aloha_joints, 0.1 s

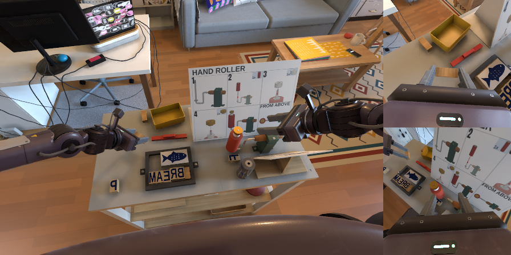R joints 107 106 -119 130 -42 1 -109, 421 -290 215, 51 44 -74, 64 -77 -1, 54. L joints 74 56 -111 103 -15 -14 -98, 530 140 72, 49 -43 -76, -66 -75 0, 57. Torso joints 844. Base. Head -8 56. Camera 125 -11 693, 55 -8 -83, -14 -99 0
[1.291, 0.972, -1.946, 1.802, -0.267, -0.253, -1.716, 0.51, 1.863, 1.846, -2.085, 2.270, -0.738, 0.024, -1.902, 0.49, 0.844, 0.000, 0.000, 0.000, -0.140, 0.976]

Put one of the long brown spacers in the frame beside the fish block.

[1.313, 0.981, -1.962, 1.812, -0.290, -0.147, -1.825, 0.43, 1.863, 1.846, -2.085, 2.270, -0.738, 0.024, -1.902, 0.49, 0.844, 0.000, 0.000, 0.000, -0.140, 0.976]
